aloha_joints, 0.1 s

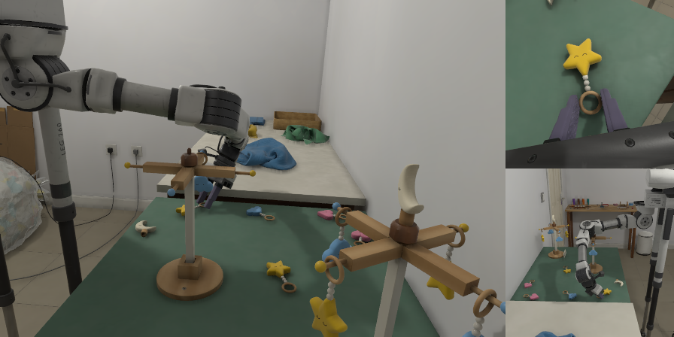R joints -15 84 -111 88 -71 92 -136, 458 353 23, -31 -46 -83, -83 56 0, 31. Torso joints 674. Base. Camera 815 -581 456, -21 93 -30, 97 23 5
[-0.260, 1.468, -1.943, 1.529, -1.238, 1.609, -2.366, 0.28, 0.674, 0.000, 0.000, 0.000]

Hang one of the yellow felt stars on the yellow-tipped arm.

[-0.239, 1.540, -1.897, 1.583, -1.178, 1.650, -2.339, 0.00, 0.675, 0.000, 0.000, 0.000]
